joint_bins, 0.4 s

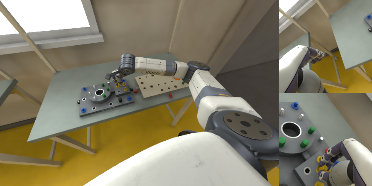R joints 70 43 -72 111 49 -75 51, 570 -127 100, 0 0 -100, 97 25 0, 4, tips 15 37 124, 23 56 125, 6 55 125, -10 43 56, -22 42 51. L joints -7 83 53 127 91 -100 32, 373 400 324, 0 0 -100, -100 0 0, 96, tips 15 12 123, 21 -106 124, 4 -106 125, -13 -107 122, -28 -104 102. Torso joints 686. Base. Head -28 50. Camera 118 -36 541, 56 -30 -77, -47 -88 0

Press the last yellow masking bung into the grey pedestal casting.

126 122 126 130 122 125 135 0 128 128 128 128 128 128 128 128 128 128 128 128 128 128 128 128 128 128 128 128 128 128 255 128 128 128 128 128 128 128 128 128 128 128 128 128 128 128 128 128 128 128 128 128
